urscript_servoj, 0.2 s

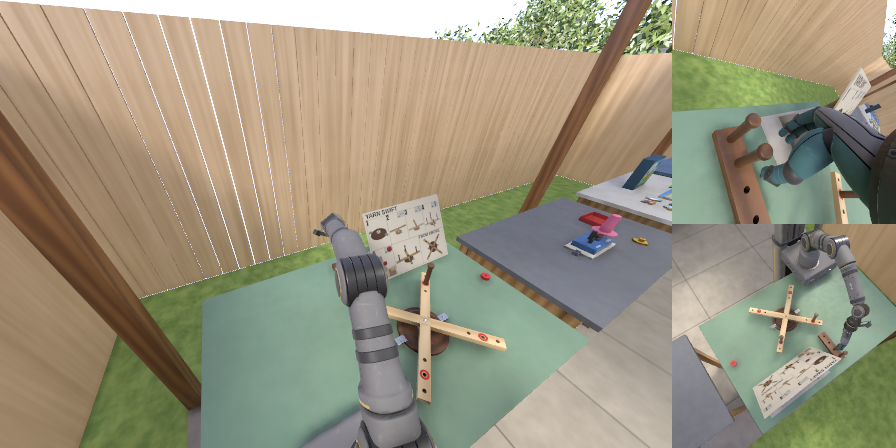R joints 14 46 -2 64 -34 48 64, 622 -215 147, -1 0 -100, 50 -87 -1, 48, tips 13 9 104, 18 70 105, 3 69 105. Torso joints 534. Base. Camera 21 120 727, 75 -36 -55, -44 -90 0
servoj([0.2362, 0.8101, -0.0325, 1.1150, -0.5851, 0.8317, 1.1129])
rq_move(104)
set_thumb([0.013, 0.009, 0.104])
set_index([0.018, 0.070, 0.105])
set_middle([0.003, 0.069, 0.105])
set_torso([0.534])
set_base([0.000, 0.000, 0.0000])

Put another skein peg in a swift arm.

servoj([0.2327, 0.8371, -0.0347, 1.0866, -0.5874, 0.8271, 1.1188])
set_index([0.018, 0.069, 0.105])
